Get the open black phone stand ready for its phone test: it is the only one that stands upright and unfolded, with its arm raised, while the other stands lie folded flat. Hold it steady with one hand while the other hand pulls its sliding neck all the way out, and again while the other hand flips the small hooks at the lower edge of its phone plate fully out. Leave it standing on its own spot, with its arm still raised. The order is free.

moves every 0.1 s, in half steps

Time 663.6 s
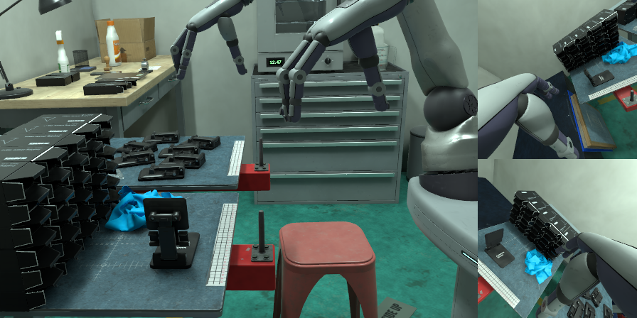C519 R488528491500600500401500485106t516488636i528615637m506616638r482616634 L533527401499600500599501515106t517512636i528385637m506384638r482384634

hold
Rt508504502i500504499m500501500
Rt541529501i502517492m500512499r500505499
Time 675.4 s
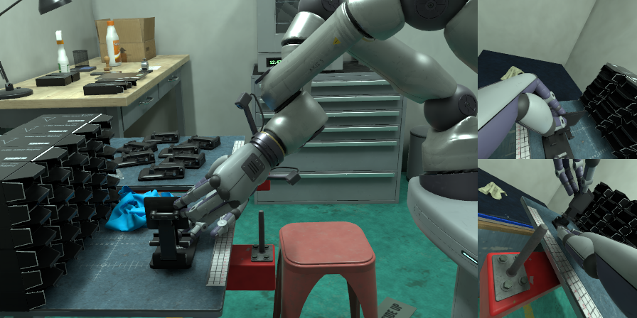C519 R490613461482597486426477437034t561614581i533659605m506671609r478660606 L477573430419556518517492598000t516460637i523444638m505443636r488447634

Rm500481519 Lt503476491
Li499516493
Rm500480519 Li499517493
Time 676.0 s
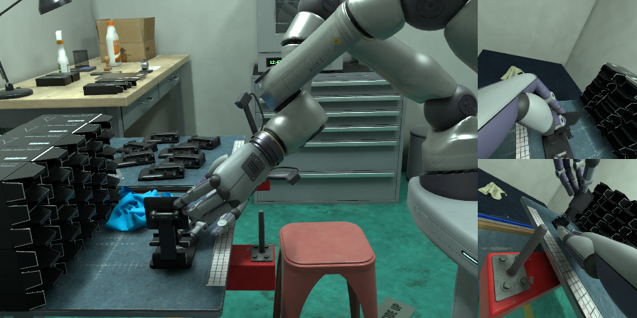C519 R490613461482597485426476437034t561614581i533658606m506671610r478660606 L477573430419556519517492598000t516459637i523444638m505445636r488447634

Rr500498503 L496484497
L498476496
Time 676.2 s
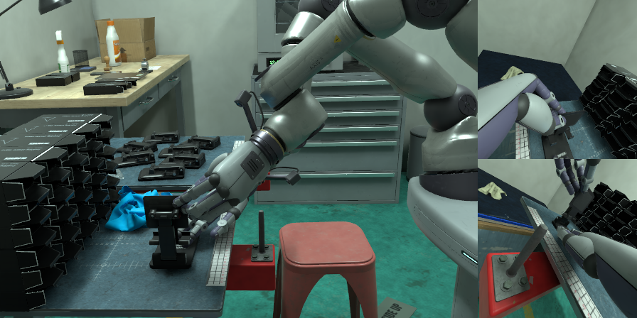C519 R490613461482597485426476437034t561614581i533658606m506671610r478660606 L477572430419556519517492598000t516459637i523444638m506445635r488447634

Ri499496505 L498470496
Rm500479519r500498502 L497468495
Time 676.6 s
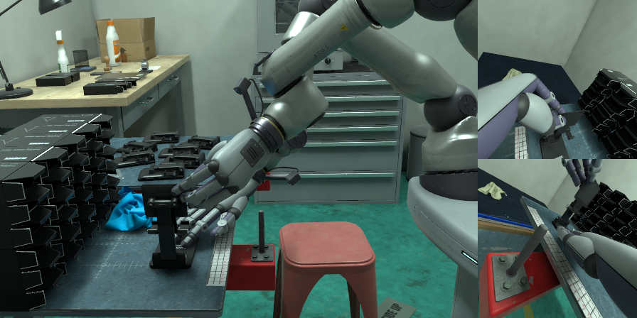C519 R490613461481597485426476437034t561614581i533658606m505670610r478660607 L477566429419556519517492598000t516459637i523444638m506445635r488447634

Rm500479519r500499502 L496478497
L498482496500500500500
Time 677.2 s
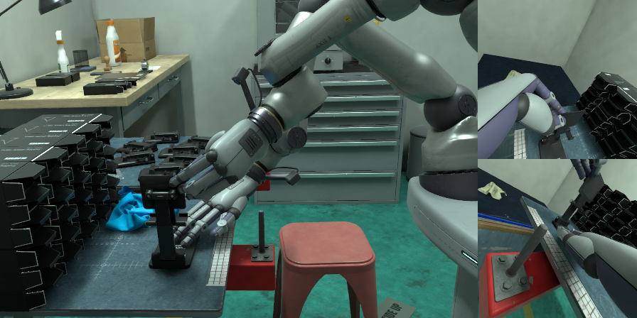C519 R490613461481597486426476437034t561614581i533659606m505671610r478660607 L477562429419556518516491598000t516459637i523443639m506445635r488447634

Rm500478520r500497502
Rr500499500
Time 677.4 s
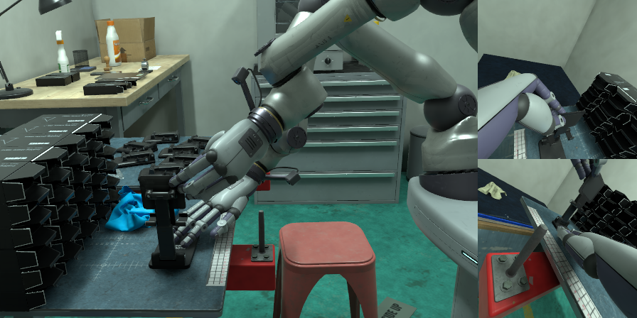C519 R490613461481597486426477437034t561614581i533659606m505671610r478660607 L477562428419556518516491598000t515459637i523443639m506445635r488447634

R511528508r500499501 Lt503484494i499512495
Rm500478521r500498502 L500496500t501495499i500504499m500501500
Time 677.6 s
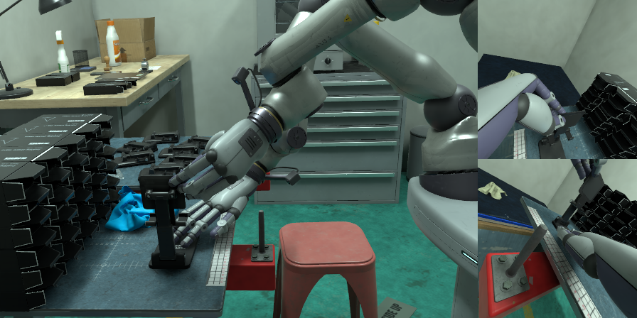C519 R490613461481597486426477437034t561614581i533659606m505671610r478660606 L477562428419556518516491598000t515459637i523443639m506445635r488447634

R511526508 L500498500t500501500i500499500m500499500r500499500
R511524508 Lt501501500i500499500m500498500r500498500
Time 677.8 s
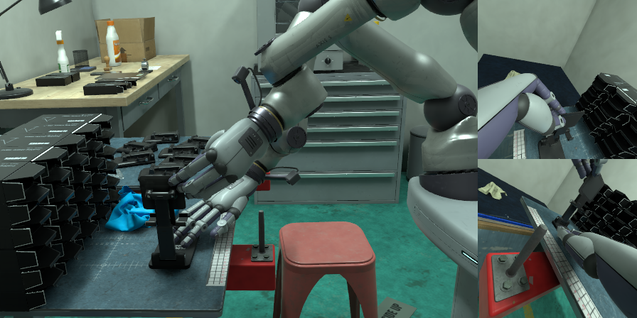C519 R490613461482597486426477437034t561614581i533658606m506671610r478659606 L477562428419556518516492598000t515460637i523443639m505444636r488447634

R511520508m500479520r500499502 Lt501502500i500498500m500498500r500497500
R510516506511498486500 L502504499t501502500i500495501m500497500r500497500
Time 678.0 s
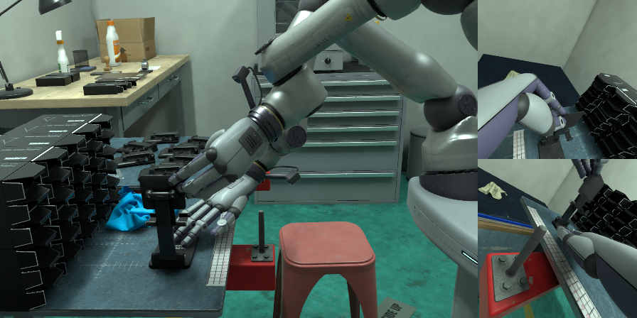C519 R490613461482597486426477437034t561614581i533658606m505670611r478659607 L477562428419556518517492598003t515461637i523442639m505443636r488446634

R508508507510498488500m500480519r500498502 L504504500t500505499i501492499m500493500r499492500
R508490507509500491500m500480519r500500501 L513500498t501510500i501487500m500487501r499484500
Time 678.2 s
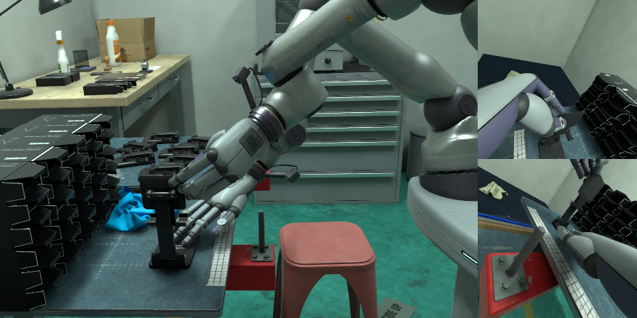C519 R490612462482598487426478437032t561614581i533657607m505669612r478659608 L477562428419556519517492598008t515463637i523438639m506440636r488442634

R511470508506500495500i500499502m500479518r500501499 L525496496t501514500i502484499m500485501r498481500
R513450512504498498500i500502498m500479517r500502498 L541492493t501517500i502483499m500484501r498481500
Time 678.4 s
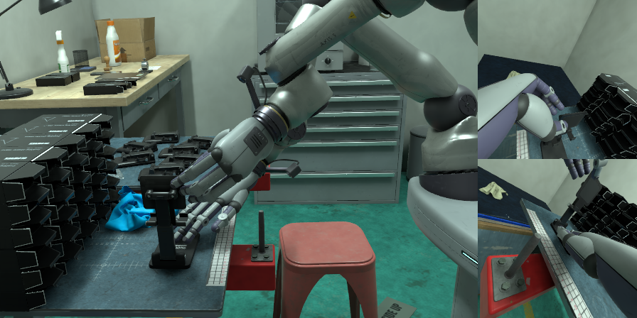C519 R491608462482598488426479436027t561614581i533656609m506659622r478659608 L479561428419556519517492598026t516471637i524428639m506430637r487430634

R515434517501500502500i500503497m500487509 L556490492t500517500i502483499m500483501r498481500
R525424523500500504500i500502497m500504497r500501498 L568488488t500518500i502483500m500481501
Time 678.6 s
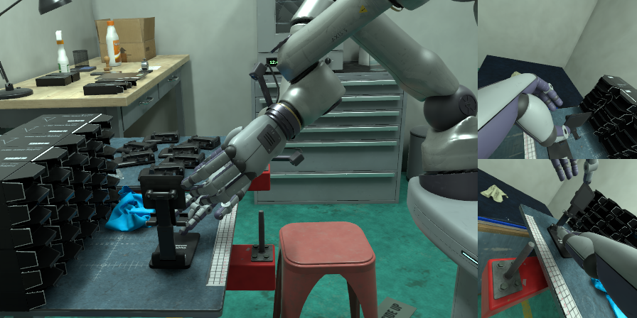C519 R492601464481597488426478436022t561614581i533657607m506647631r478660607 L486560427419556519517491598047t516482637i525417638m506419637r485418634

R536428531500500504500i500502497m500516487r500501498 L571488489t500518500i502483500m500480500r499484500
R539442534499500503500m500517486 L569488490t500518500i502483500m500480500r498481500
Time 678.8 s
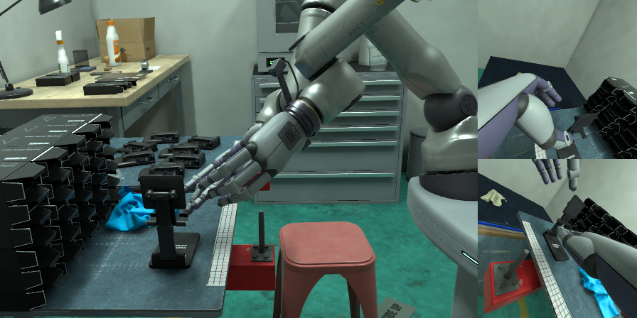C519 R496593467479597488427476436026t561614581i533659606m505655625r478661605 L493559426419556519517492598071t516493637i526406638m506406638r485409634

R538458530499502503500m500511490 L558490491t501515500i502483500m500482500r498482499
R529472521m500508491 L541494493t500513499i501486499m500484500r499485499
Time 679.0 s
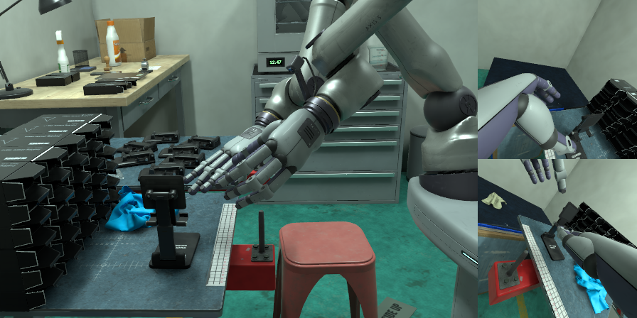C519 R500589471478597487427475437031t561614581i534659605m505665617r478661605 L500558425419556519517491598094t516505637i528394639m505394638r483396634

R518484513 L527498495i501491499r499491500
Lr499493500
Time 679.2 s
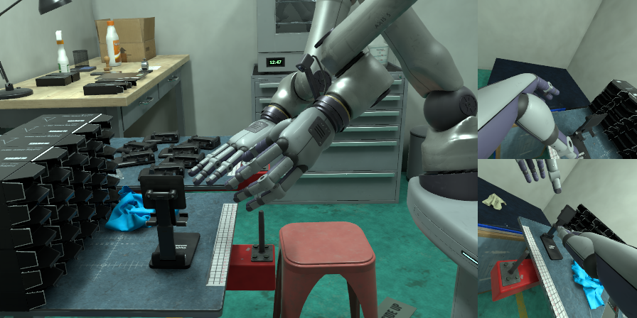C519 R502587472478597487427475437033t561614581i534660605m506669612r478661605 L503558424419556519517491598106t516511636i528386638m506385638r483388634

Lm500499500
L500500500
